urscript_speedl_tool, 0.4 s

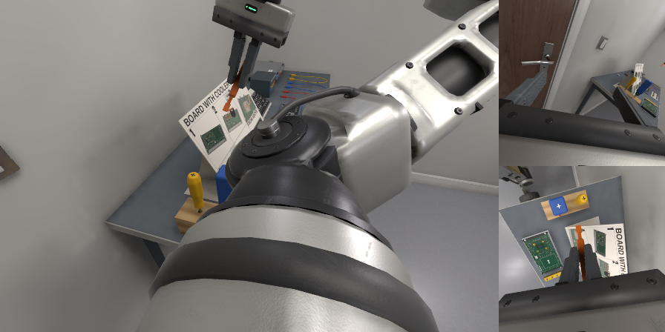R -20 130 399, -28 96 3, -91 -28 31, 11. L -300 243 -294, -44 7 90, 88 -18 44, 110. Base. Head -78 40. Camera 512, 0 64 77, 100 0 0

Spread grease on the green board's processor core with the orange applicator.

speedl(in_tool([0.000, 0.001, 0.000, -0.01, 0.01, -0.01]), a=5) # right
rq_move(255) # right
speedl(in_tool([0.000, 0.000, 0.000, 0.00, 0.00, 0.00]), a=5) # left
rq_move(0) # left
set_base([-0.165, -0.016, 0.457])
set_head([0.00, 0.00])
